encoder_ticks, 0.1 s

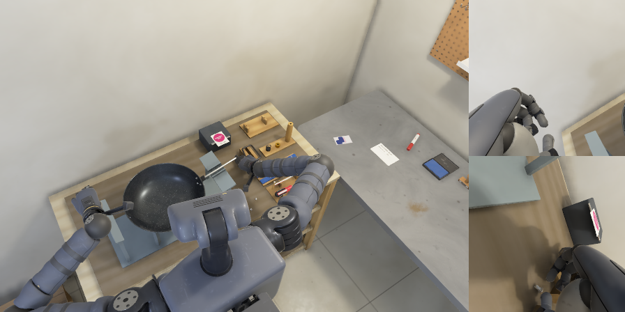R joints 63 63 -106 82 15 -25 52, 552 -464 20, 13 -40 -91, 95 33 -1, 7, tips 16 32 106, 18 63 108, 6 44 74, -10 40 66, -21 39 59. L joints 60 57 -58 135 25 -83 68, 528 200 353, 42 0 -91, -91 0 -42, 4, tips 18 -33 106, 18 -61 107, 7 -43 74, -10 -40 66, -21 -39 60. Torso joints 771. Base. Camera -292 187 1478, 52 -35 -78, -54 -84 2
2762,2767,840,2983,2221,1760,2643,7,16,32,106,18,63,108,6,44,74,-10,40,66,-21,39,59,2735,2697,1388,3584,2333,1109,2823,4,18,-33,106,18,-61,107,7,-43,74,-10,-40,66,-21,-39,60,771,0,0,2048

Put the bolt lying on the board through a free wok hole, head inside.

2744,2769,853,2975,2195,1768,2664,4,18,33,106,18,61,107,6,44,72,-10,40,63,-21,39,57,2738,2691,1387,3580,2333,1105,2822,4,18,-33,106,18,-61,107,7,-43,73,-10,-40,65,-21,-39,60,770,0,0,2048
